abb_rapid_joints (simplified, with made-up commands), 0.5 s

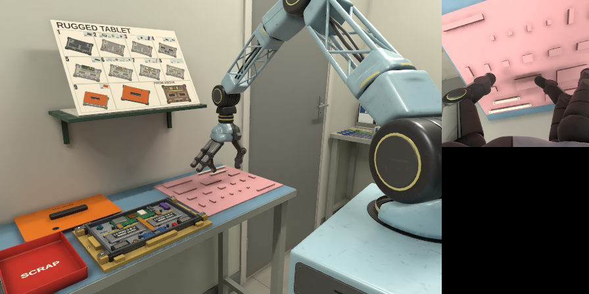R joints 33 45 17 89 -16 48 -79, 752 -276 85, 0 1 -100, 37 93 1, 81, tips 0 -53 176, 30 124 157, 0 51 178, -30 125 157. Torso joints 478. Base. Camera -9 570 461, 66 -71 -25, -73 -68 0
MoveAbsJ [33.2,45.5,17.0,88.8,-15.8,48.2,-78.9], v10, fine, tool0;
g_MoveTo 81.2;
Set_thumb [0.0,-53.3,175.6];
Set_index [30.3,124.5,157.0];
Set_middle [0.0,51.2,177.7];
Set_ring [-30.3,124.8,156.9];
Set_torso [478.4];
Set_base [0.0,0.0,0.0];

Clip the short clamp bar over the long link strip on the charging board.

MoveAbsJ [33.8,57.0,19.9,66.9,-19.0,58.9,-94.8], v300, fine, tool0;
g_MoveTo 81.9;
Set_thumb [0.0,-53.7,175.6];
Set_index [30.3,124.8,157.5];
Set_middle [0.0,51.6,177.7];
Set_ring [-30.3,124.6,157.2];
